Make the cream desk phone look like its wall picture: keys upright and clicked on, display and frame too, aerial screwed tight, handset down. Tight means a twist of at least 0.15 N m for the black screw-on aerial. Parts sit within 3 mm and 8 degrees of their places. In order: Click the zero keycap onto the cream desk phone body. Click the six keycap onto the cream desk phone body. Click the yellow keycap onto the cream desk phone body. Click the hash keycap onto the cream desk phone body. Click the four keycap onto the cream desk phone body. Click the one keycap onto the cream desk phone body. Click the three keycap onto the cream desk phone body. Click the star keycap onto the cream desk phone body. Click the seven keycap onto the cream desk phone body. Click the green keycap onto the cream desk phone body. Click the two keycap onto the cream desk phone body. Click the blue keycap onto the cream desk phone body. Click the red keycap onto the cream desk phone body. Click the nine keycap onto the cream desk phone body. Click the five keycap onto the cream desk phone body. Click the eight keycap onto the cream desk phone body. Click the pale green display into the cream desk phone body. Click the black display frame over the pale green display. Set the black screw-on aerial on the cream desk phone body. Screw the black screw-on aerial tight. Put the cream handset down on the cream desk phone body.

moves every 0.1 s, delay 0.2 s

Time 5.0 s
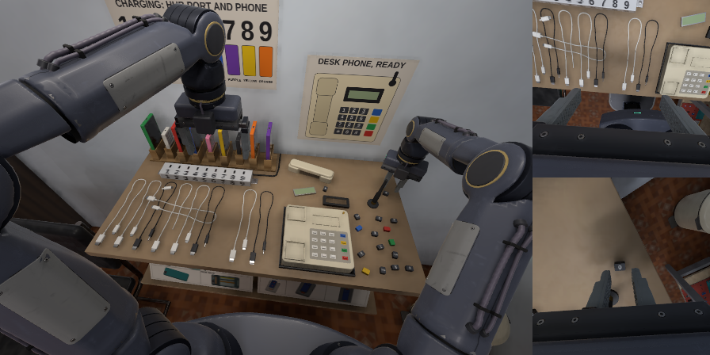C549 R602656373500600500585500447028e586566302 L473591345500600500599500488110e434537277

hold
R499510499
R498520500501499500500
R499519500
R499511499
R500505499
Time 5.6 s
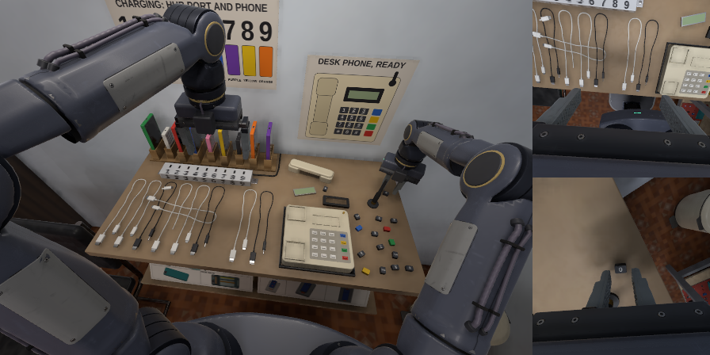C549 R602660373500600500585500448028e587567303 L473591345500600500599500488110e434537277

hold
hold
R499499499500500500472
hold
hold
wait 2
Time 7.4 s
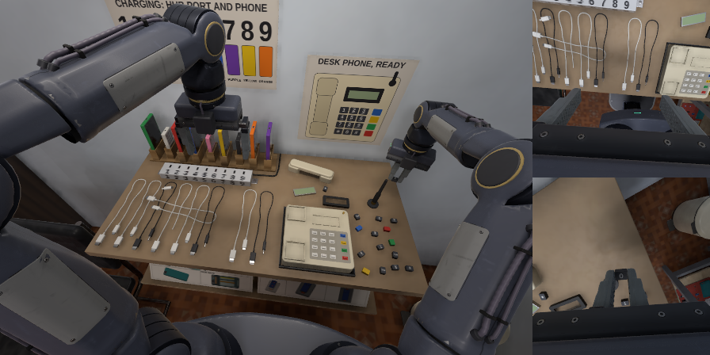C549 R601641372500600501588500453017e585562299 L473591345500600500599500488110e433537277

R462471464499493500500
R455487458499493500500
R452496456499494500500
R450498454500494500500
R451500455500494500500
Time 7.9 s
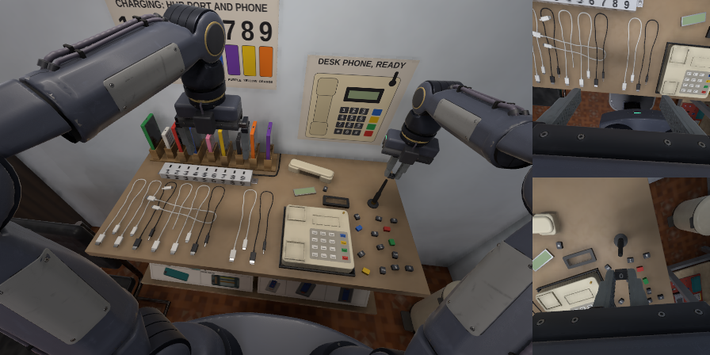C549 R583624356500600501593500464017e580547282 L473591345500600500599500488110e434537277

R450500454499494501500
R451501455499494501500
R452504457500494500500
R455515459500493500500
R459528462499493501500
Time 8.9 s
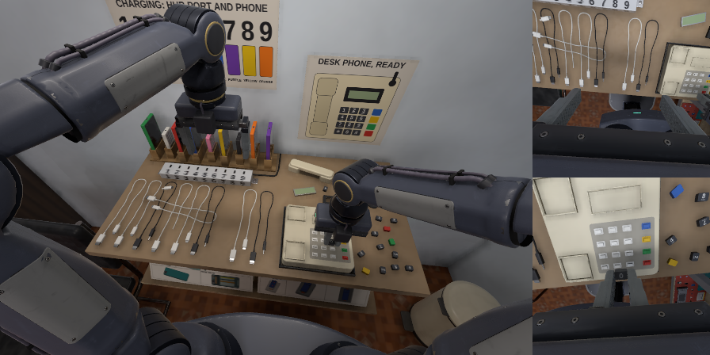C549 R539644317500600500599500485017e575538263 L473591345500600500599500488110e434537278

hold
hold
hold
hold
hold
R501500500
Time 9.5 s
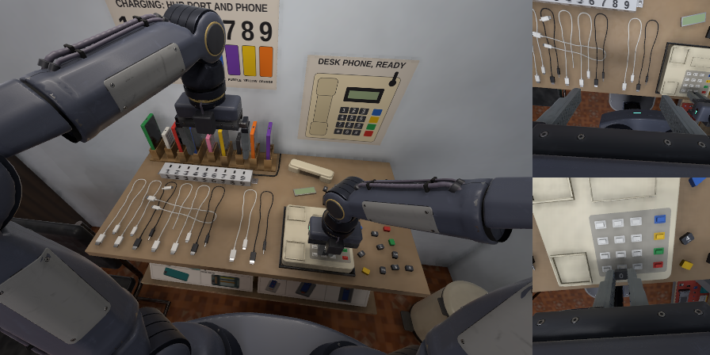C549 R538651315500600500599500487017e572539269 L473591345500600500599500488110e434537278

hold
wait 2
R500503499
R501507498
R501508498e502503507
R500507499
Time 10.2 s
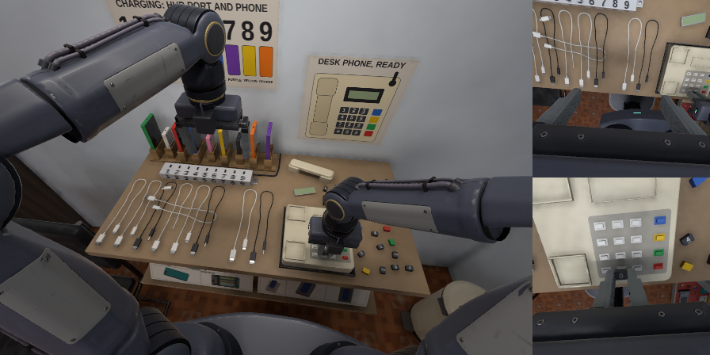C549 R538652316500600500599500487017e572539270 L473591345500600500599500488110e434537278

R500506499
R500506499
R500506499
R500506499
R500506499
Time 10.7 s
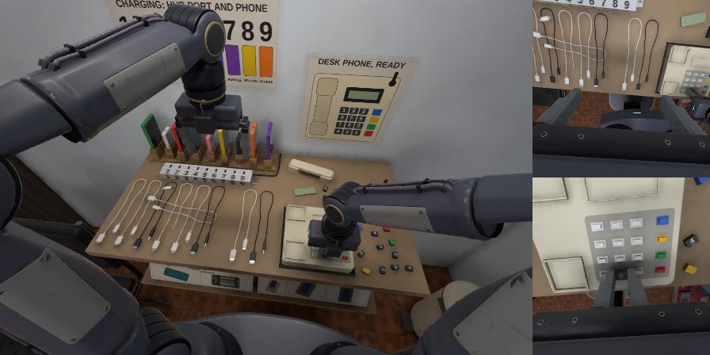C549 R538655316500600500599500487017e573540273 L473591345500600500599500488110e434537278

hold
hold
R500502499
R500499499
R500498499
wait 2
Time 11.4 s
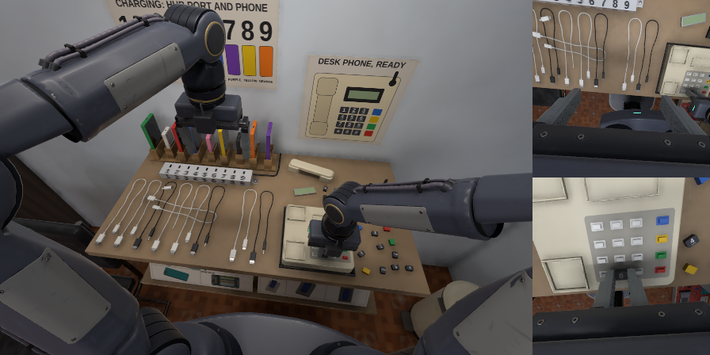C549 R538655315500600500599500487017e572540273 L473591345500600500599500488110e434537278

R500498499500500500510
R500498499500500500505
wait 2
R500497499
R500491499
R510487498500508500500
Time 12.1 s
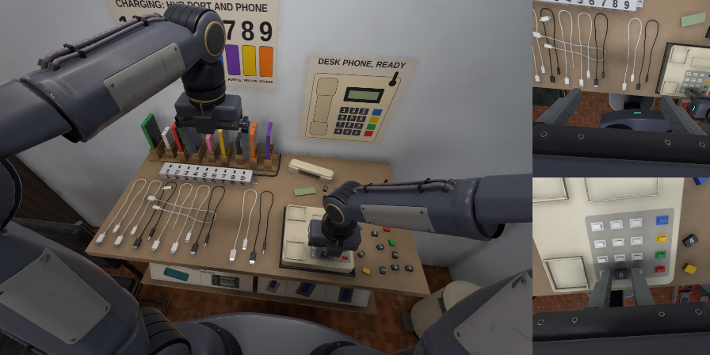C549 R538654315500600500599500487023e573540272 L473591345500600500599500488110e434537278

R528488496500521500500
R544491494500534500500
R553492493500544500500
R556494493500547500500
R557496493500548500500
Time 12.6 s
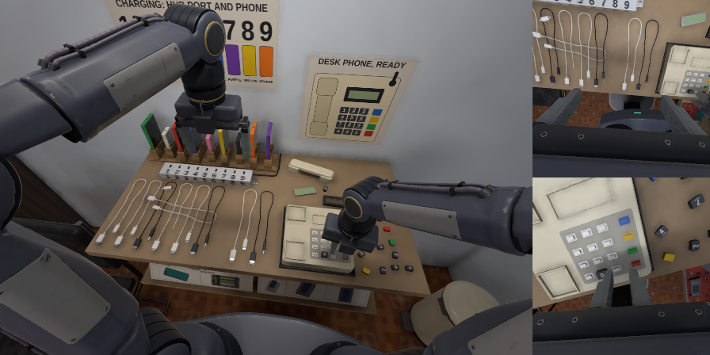C549 R549649314500600500591500459022e577538263 L473591345500600500599500488110e434537278

R556502494500548499500
R552511494500546499500
R544517495500540499500
R529519496500528499500
R515515497500515499500
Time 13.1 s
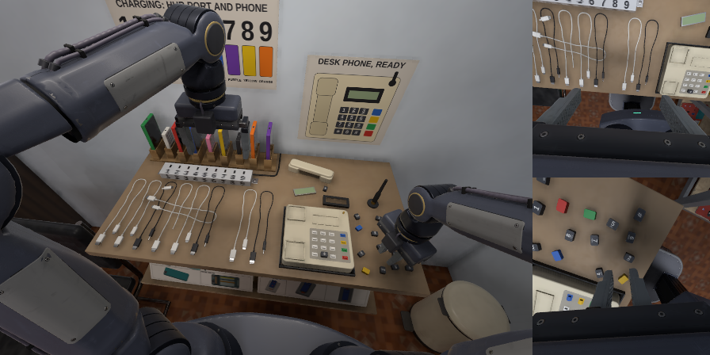C549 R578650311499600500526500404022e580538253 L473591345500600500599500488110e434537278

R506507498500506500500
hold
hold
hold
hold
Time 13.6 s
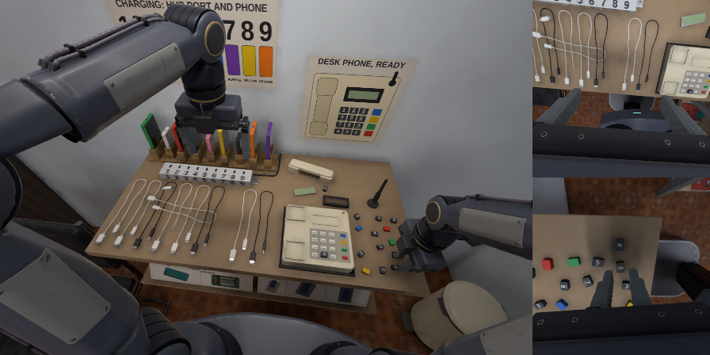C549 R587656310499600500498500400022e581539258 L473591345500600500599500488110e434537278

hold
R498500499
hold
hold
hold
R500509500
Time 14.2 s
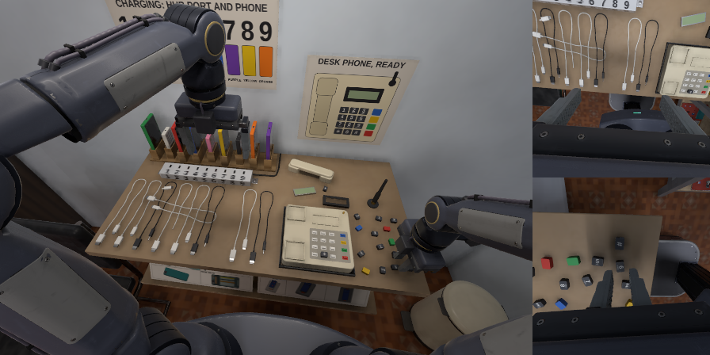C549 R586656310500600500498500400022e581539258 L473591345500600500599500488110e434537278

R501519500
R501518500
R500511500
R499505499
hold
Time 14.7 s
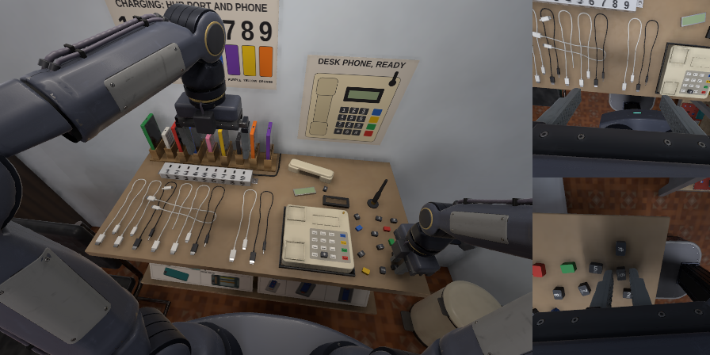C549 R587662310500600500498500400022e582540264 L473591345500600500599500488110e434537278

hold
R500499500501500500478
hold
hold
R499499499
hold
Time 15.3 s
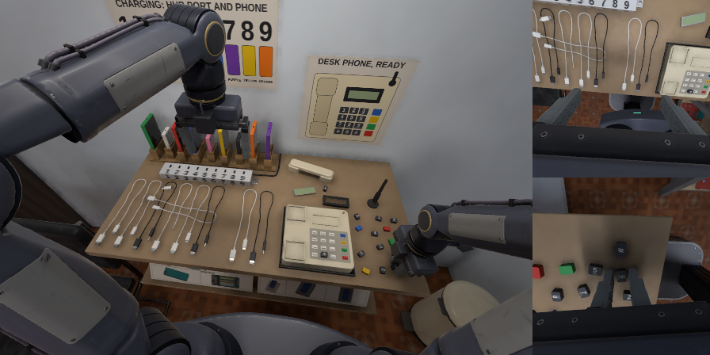C549 R587663310500600500498500400013e582541265 L473591345500600500599500488110e434537278

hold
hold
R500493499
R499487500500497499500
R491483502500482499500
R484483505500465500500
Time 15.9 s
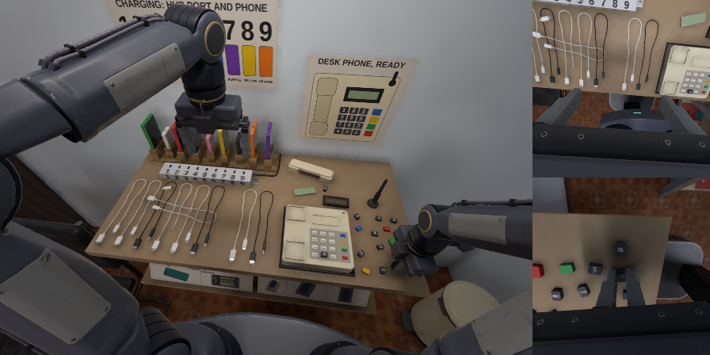C549 R587662310500600500498500400012e582540264 L473591345500600500599500488110e434537278

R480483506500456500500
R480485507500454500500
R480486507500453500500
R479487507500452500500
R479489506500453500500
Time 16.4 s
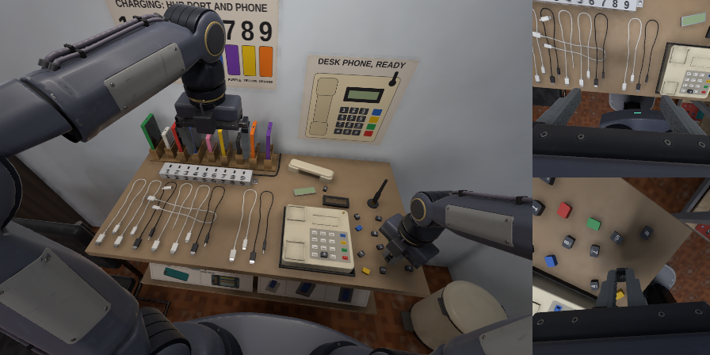C549 R579654313500600501556500417012e581539258 L473591345500600500599500488110e434537278

R479490507500453500500
R478492507500454500500
R477494507500454500500
R476496508500452500500
R477498508500452500500
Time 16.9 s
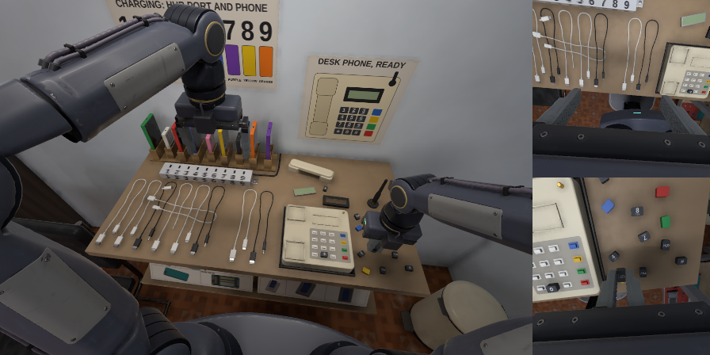C549 R568648317500600500599500490012e581539258 L473591345500600500599500488110e434537278

R477499508500452500500
R477501507500454500500
R477502507500453500500
R477504508501453500500
R479506507501460500500
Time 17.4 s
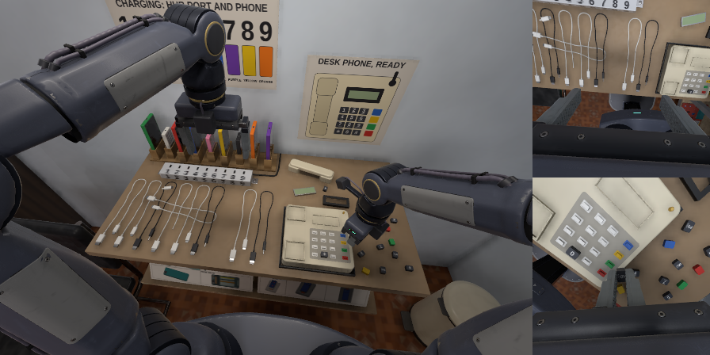C549 R555647322500600500571500570012e580540266 L473591345500600500599500488110e434537278

R482508506500469500500
R489505503500482500500
R496501501
R499499499
hold
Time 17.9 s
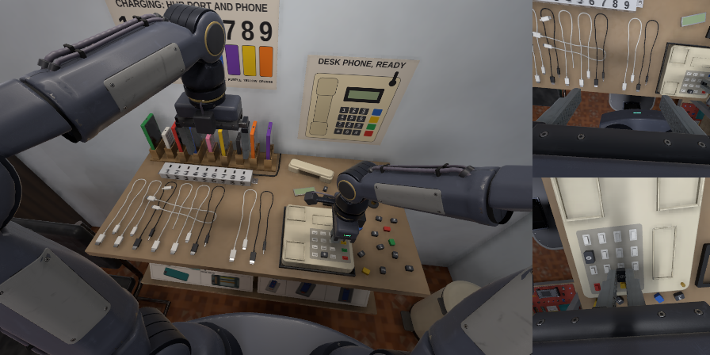C549 R546651326500600500514500599012e580543275 L473591345500600500599500488110e434537278

hold
R500500499
hold
R501500499
R501500499
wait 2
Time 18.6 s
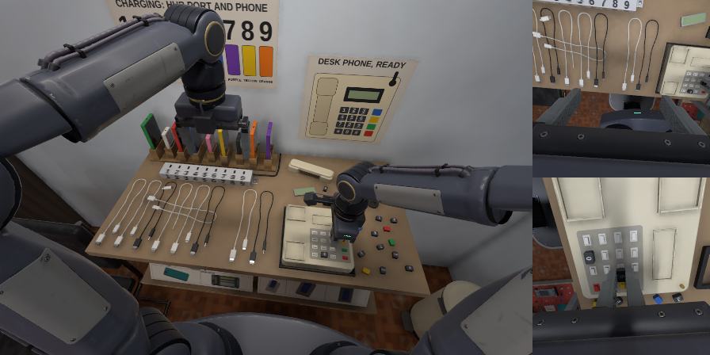C549 R546651326500600500513500599012e580543275 L473591345500600500599500488110e434537278

R499503499
R499507499
R500508499
R500507499
R500506499
R500506499
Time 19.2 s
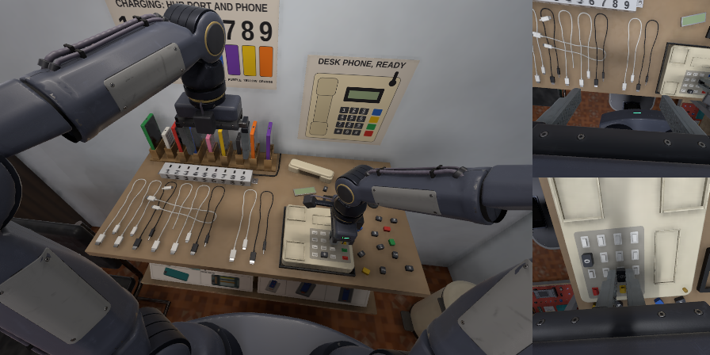C549 R546654326500600500513500599012e579544276 L473591345500600500599500488110e434537278

R500505499
R500506499
R500506499
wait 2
R500502499
R500499499
hold
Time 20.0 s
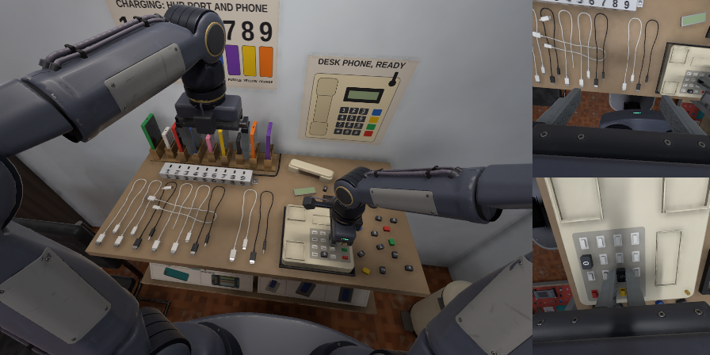C549 R545655326500600500513500599012e579544278 L473591345500600500599500488110e434537278

R500498499
hold
hold
R500498499500500500510
R500498499500500500505
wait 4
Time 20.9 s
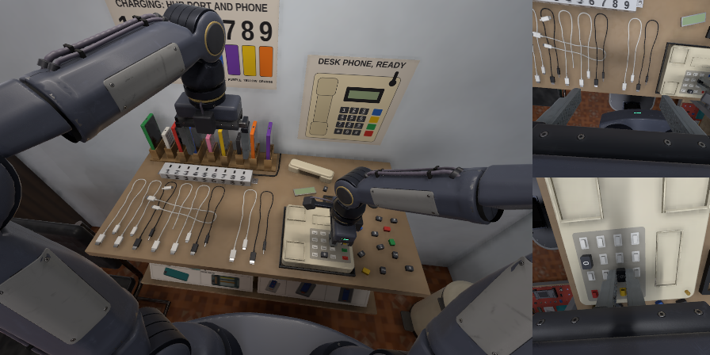C549 R545655326500600500513500599012e579544278 L473591345500600500599500488110e434537278

R500500499
hold
R500497499
R500490499
R508487492500504500504
R523488479500513500500
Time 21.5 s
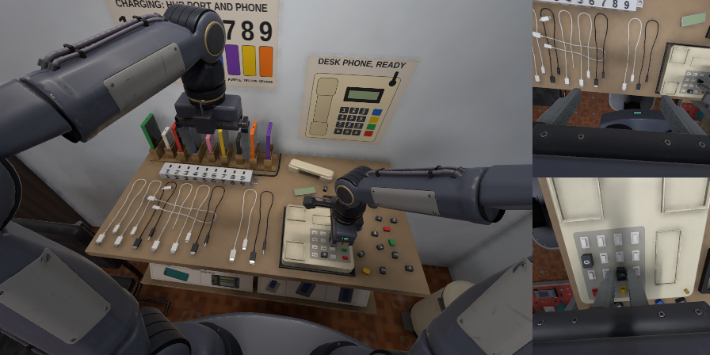C549 R545654326500600500513500599017e579544277 L473591345500600500599500488110e434537278

R536494468500520500506
R543501462500525500500
R536510467500523500500
R525516477500517500500
R514515487500509500500
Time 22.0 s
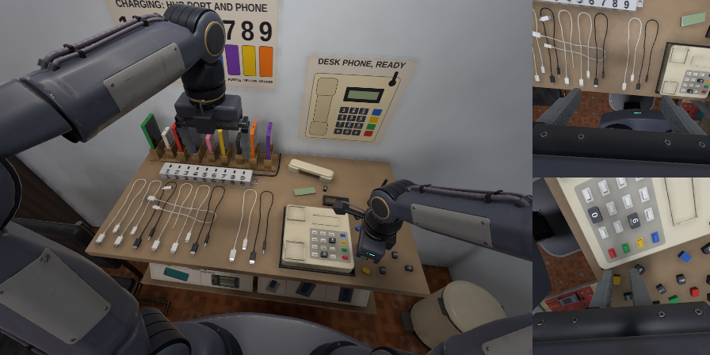C549 R561651312500600500543500590023e582540260 L473591345500600500599500488110e434537278

R505508494500504499500
R501502498500501499500
hold
hold
R499499499
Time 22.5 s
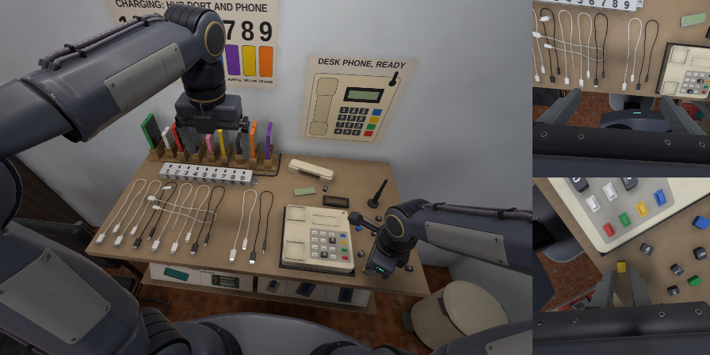C549 R566656307500600501554500584023e583539257 L473591345500600500599500488110e434537278

hold
R499498499
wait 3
R500511500
R500521500
R500519500
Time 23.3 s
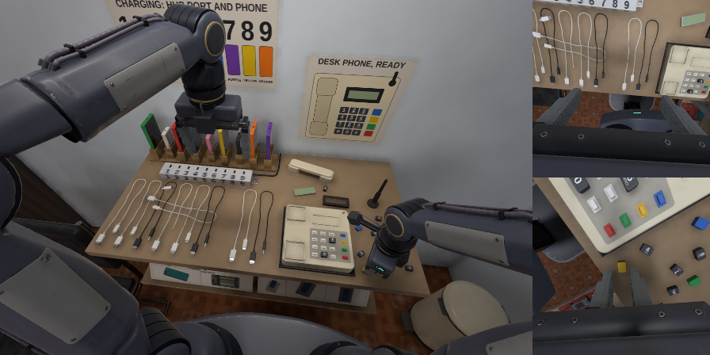C549 R566656307500600501554500584023e583539257 L473591345500600500599500488110e434537278

R500511499500501500500
R500505498
R500501499500500500500
hold
R499499499500500500477
